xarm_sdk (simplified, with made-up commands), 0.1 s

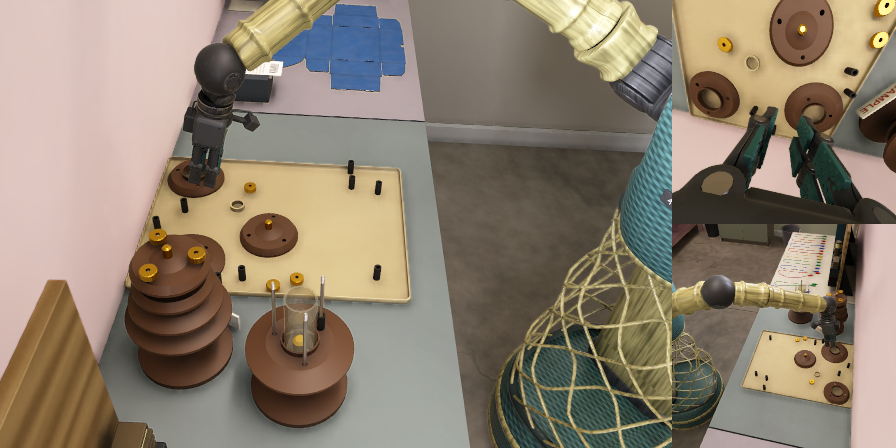R 906 -526 982, 18 -11 -98, 55 84 0, 28. Base. Camera 1189 420 1765, -39 -62 -69, -87 49 5
arm.set_servo_cartesian([905.5, -526.4, 982.3, 179.8, 12.0, 146.9])
arm.set_gripper_position(212)
base.move(0.0, 0.0, 0.0)

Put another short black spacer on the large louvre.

arm.set_servo_cartesian([911.9, -567.7, 949.3, 180.1, 12.6, 141.6])
